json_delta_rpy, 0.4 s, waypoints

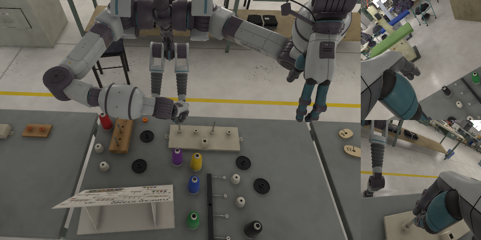R 498 97 893, -1 0 -100, -76 65 1, 0, tips 22 48 153, 33 65 155, 9 68 154. L 740 443 1369, 0 0 -100, -100 0 0, 119, tips 21 14 152, 30 -130 154, 6 -130 154. Base. Camera 1183 134 1850, -58 -2 -81, -5 100 0

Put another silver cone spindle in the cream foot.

{"right": {"position": {"x": 2.2, "y": 0.7, "z": -7.7}, "rotation": {"roll": 0.0, "pitch": -0.3, "yaw": -0.3}, "thumb": {"thumb_x": -0.1, "thumb_y": 2.6, "thumb_z": -0.7}, "index": {"index_x": 0.3, "index_y": -1.0, "index_z": -1.0}, "middle": {"middle_x": -0.2, "middle_y": -2.3, "middle_z": -1.0}}, "left": {"position": {"x": -0.6, "y": 0.3, "z": 0.5}, "rotation": {"roll": 0.1, "pitch": -0.2, "yaw": 0.0}}, "base": {"forward": 0.5, "left": -0.1, "turn_left": 0.0}}
